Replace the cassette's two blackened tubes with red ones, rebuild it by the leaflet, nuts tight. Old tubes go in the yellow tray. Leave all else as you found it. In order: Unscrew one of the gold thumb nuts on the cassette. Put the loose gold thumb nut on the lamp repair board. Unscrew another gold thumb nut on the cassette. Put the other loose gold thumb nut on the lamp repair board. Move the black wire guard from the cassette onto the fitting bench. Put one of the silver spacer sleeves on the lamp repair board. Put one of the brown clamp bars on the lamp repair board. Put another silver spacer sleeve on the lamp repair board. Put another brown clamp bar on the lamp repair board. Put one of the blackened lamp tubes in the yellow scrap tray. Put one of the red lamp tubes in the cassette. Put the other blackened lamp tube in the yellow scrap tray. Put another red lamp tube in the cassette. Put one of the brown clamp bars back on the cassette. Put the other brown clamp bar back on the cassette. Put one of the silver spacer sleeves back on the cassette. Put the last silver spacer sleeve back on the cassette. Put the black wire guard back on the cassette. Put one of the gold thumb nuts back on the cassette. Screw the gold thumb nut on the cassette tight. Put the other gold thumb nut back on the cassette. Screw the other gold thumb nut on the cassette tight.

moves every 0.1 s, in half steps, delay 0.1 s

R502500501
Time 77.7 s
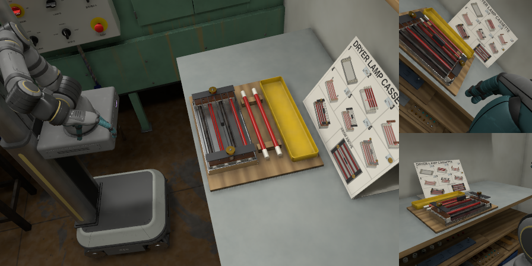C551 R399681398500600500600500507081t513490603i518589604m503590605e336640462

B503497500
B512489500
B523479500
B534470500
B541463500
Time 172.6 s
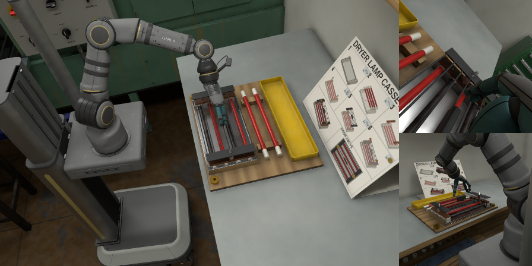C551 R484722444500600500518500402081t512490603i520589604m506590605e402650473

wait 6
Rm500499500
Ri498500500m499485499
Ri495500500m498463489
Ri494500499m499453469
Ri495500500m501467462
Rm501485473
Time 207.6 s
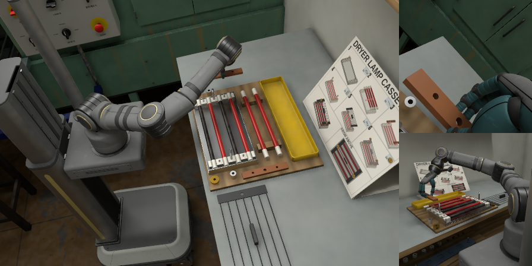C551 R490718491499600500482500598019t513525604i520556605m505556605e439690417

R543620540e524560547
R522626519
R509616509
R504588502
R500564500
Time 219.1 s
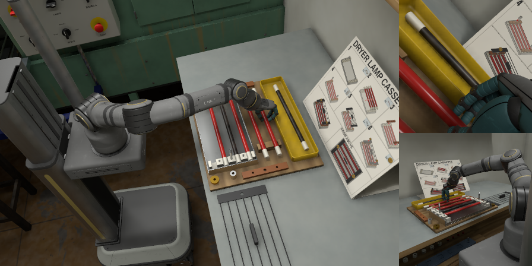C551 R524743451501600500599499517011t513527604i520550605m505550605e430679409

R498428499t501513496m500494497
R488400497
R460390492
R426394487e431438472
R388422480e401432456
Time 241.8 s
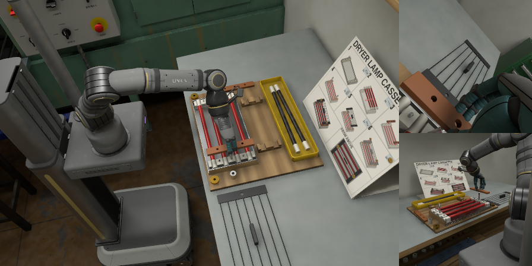C551 R490723410500600500517500402019t512523604i520555605m505555605e411652416

R502502496503500499500
R502506496
R501508498
R501508498
R500510500
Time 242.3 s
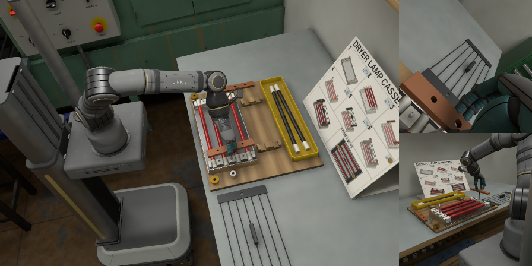C551 R491724409500600501517501402019t511523604i520554605m505555606e411653416

R500510500
R500514500
R500514500
R500514500
R500514500
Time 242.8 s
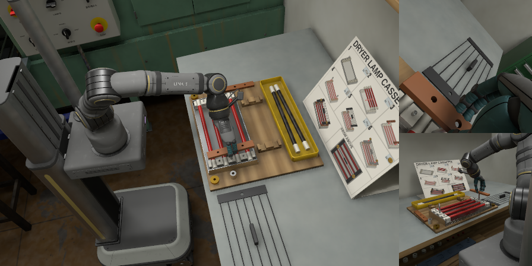C551 R491726409500600501517501402019t511523604i520554605m505555606e411653416

R500514500
R500516500
R500516500e506508492
R501516498
R501514498
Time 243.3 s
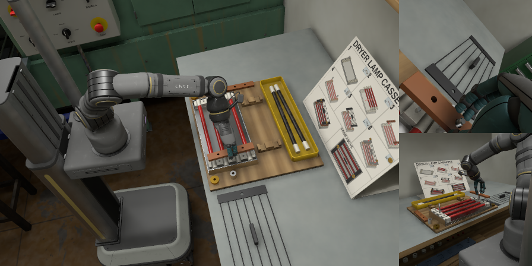C551 R491729409500600501517501402019t511523604i520554605m505555606e412654415

R500514500
R500514500
R500516500
R500516500
R500514500
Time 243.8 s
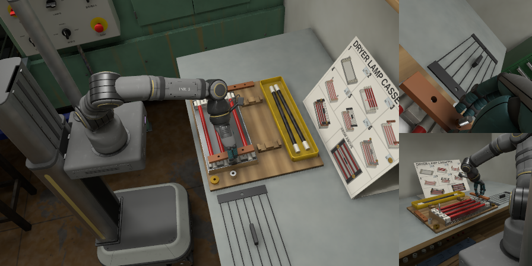C551 R491732409500600501517501402019t511523604i520554605m505555606e413655414

R500514500
R500514500
R500514500
R501514498
R501514498
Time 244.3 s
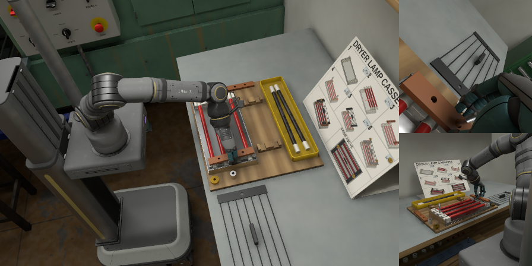C551 R490735409500600501517501402019t511523604i520554605m505555606e414656414

R501516498
R500516500
hold
hold
hold
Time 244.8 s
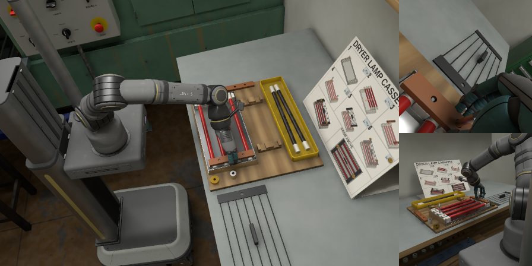C551 R491738409500600501517501402019t512523604i520554605m505555605e415657413

R500500500
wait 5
R501498498t502510497i499495499m500496498
Rt500502500i500499500m500499500
R501496498t500499500i500501500m500501500
R500490500t500499500i500501500m500502500
R500470500t500499500i500502500m500502500
R500446500t500498500i500503500m500503500
R502428501500494500500t500496500i500505500m500505500
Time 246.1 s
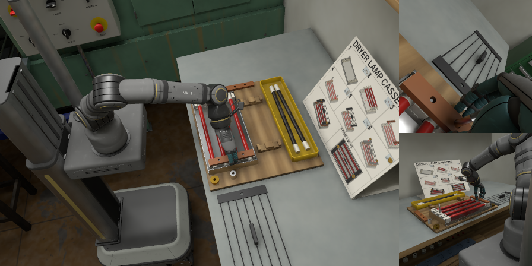C551 R490736409500600501517501402023t512521605i520556606m505557606e415656414

R501424507500482500500t501496500
R503434532500456500500e456468514
R507452561500430500500t501499500e449468514
R509470588500412500500e451472510
R510484604500402500500e458478509
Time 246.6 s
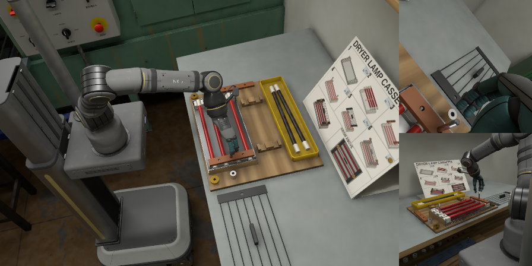C551 R491723413500600501534501406032t512517605i520561606m505562606e408651417

R511492613500400500500e469486501
R511496618500400500500e478496490
R512500621500398500500e491506478
R512500621500398500500e504518464
R513500619501398498500e517530455
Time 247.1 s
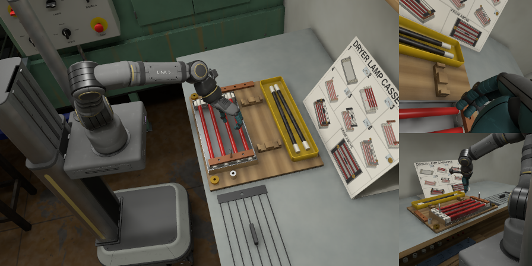C551 R493721437499600500588501453032t513517605i520561606m505562606e402648415

R513500619503398499500e531544448
R513498619503398499500e545558446
R513498619503398499500e560570449
R513500619502398501500e574582455
R513500619502400501500e585590469
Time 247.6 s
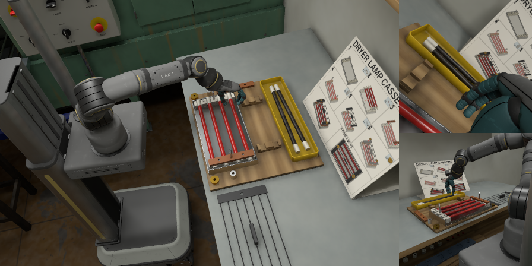C551 R495721458499600500599501513032t513517605i520561606m505562606e407656408

R513502619502400501500e595598487
R513502619503398499500e600600508
R513506619503398499500e603600531
R512512616501398498500e601598554
R510530609501398498500e594598573
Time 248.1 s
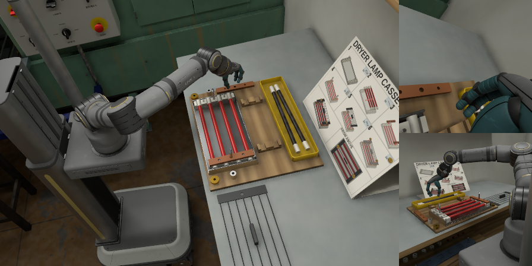C551 R497721481499600500569501573032t513517605i520561606m505562606e425674406

R508554595501398498500e585598587
R506580571503398499500e571598589
R502594547503402499500e557594586
R500590524503424499500
R499574511501452498500
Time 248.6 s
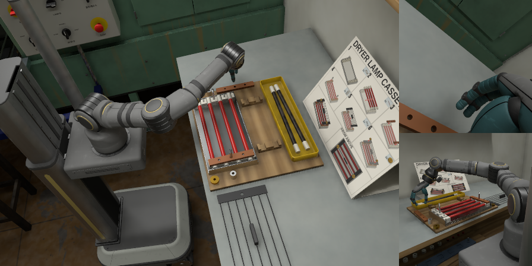C551 R499733499499600500501500600032t513517605i520561606m505562606e443696424

R499548502500476500500
hold
hold
hold
hold
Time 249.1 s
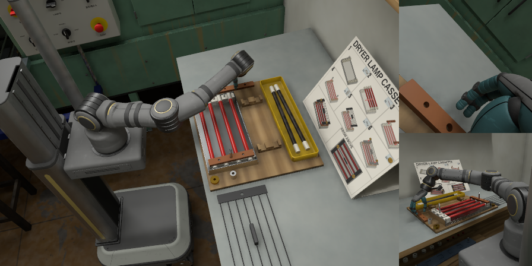C551 R499742500499600500486500599032t513517605i520561606m505562606e444700427

R501506498
R503514499
R503522499
R500526500t500504500i500496500m500496500
R500520500t500506500i500494500m500494500
R498514499i500494500m500494500
